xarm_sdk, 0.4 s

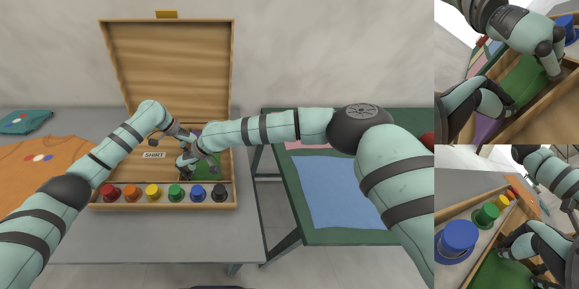R 490 100 37, 0 0 -100, 4 100 0, 0, tips 11 32 105, 19 42 106, 3 43 106. L 590 100 38, 0 0 -100, -6 100 0, 2, tips 11 -28 105, 17 -42 105, 4 -43 105. Base. Head 0 35. Camera 184 1 508, 69 0 -72, 0 -100 0
right.set_servo_cartesian([489.9, 100.2, 37.3, -180.0, -0.1, 177.6])
right.set_gripper_position(0)
right.move_thumb(11.1, 32.1, 105.4)
right.move_index(18.7, 42.2, 105.5)
right.move_middle(2.8, 43.4, 106.1)
left.set_servo_cartesian([589.7, 100.2, 37.6, 179.9, 0.0, -176.8])
left.set_gripper_position(17)
left.move_thumb(11.2, -28.4, 104.9)
left.move_index(16.6, -42.4, 105.5)
left.move_middle(3.9, -42.8, 105.3)
base.move(0.0, 0.0, 0.0)
head.move(0.0, 35.1)

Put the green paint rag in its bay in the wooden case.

right.set_servo_cartesian([489.9, 100.3, 37.3, -180.0, -0.1, 177.6])
right.set_gripper_position(9)
right.move_thumb(13.0, 29.1, 103.9)
right.move_index(17.7, 49.3, 105.5)
right.move_middle(3.3, 50.9, 105.6)
left.set_gripper_position(38)
left.move_thumb(12.7, -27.9, 104.4)
left.move_index(17.8, -48.9, 105.5)
left.move_middle(3.9, -51.5, 105.3)
head.move(0.2, 35.1)
